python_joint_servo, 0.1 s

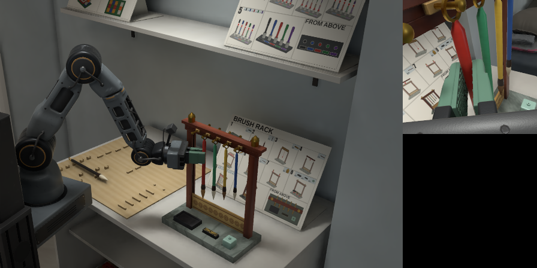R joints 56 26 132 17 -68 -6, 301 -454 269, 31 -95 0, -95 -31 0, 10. Torso joints 496. Base. Camera -915 -1003 986, 82 37 -43, 42 -91 2
arm.servo_j([0.985, 0.451, 2.299, 0.291, -1.195, -0.106])
arm.gripper.move(0.010)
torso.move(0.496)
base.move(0.000, 0.000, 0.000)

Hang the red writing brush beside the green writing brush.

arm.servo_j([0.981, 0.459, 2.292, 0.295, -1.196, -0.107])
arm.gripper.move(0.000)
